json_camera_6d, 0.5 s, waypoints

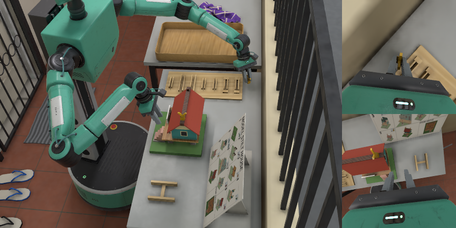R -51 17 1730, 41 66 63, -16 73 -66, 30. L 408 -182 2203, 25 87 43, -90 37 -22, 15. Base. Camera 1595, -8 -67 -74
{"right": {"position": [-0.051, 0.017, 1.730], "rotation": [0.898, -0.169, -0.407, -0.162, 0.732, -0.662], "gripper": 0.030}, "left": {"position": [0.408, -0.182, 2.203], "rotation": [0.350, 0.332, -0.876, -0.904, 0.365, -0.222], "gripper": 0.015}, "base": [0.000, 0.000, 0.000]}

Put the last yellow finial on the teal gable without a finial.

{"right": {"position": [-0.051, 0.017, 1.730], "rotation": [0.897, -0.169, -0.407, -0.162, 0.732, -0.662], "gripper": 0.030}, "left": {"position": [0.262, -0.175, 2.069], "rotation": [0.680, 0.122, -0.723, -0.625, 0.613, -0.484], "gripper": 0.000}, "base": [0.000, 0.000, 0.000]}
